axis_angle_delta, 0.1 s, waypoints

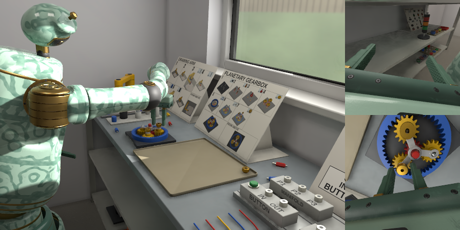R 589 74 828, 0 0 -100, -71 71 0, 33. L 232 310 607, 69 -72 -7, -71 -66 -25, 110. Base. Camera 24 -1100 1276, 45 84 -30, 88 -47 1

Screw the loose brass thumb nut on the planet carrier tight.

right position: -0.1 0.0 0.0; rotation: 0.00 0.01 1.00 3.3; gripper: 3.2
left position: 0.0 0.0 0.0; rotation: 0.99 0.04 0.13 0.3
base: 0.0 0.0 0.0
